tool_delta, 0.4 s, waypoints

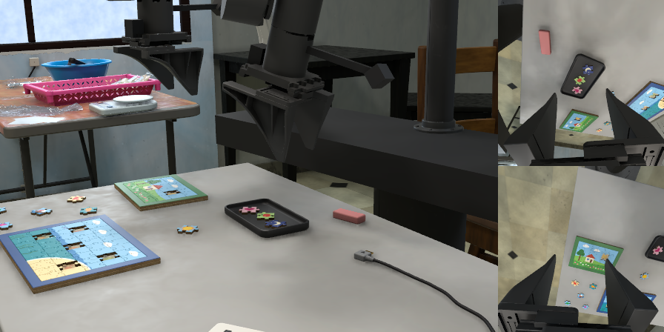R -118 143 1122, -2 100 2, 58 3 -81, 75. L 57 194 853, -23 96 15, -55 0 -84, 75. Camera 1108, -1 25 97, 100 3 0

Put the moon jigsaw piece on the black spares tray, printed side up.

R500500500500500500500 L534467481500500500499
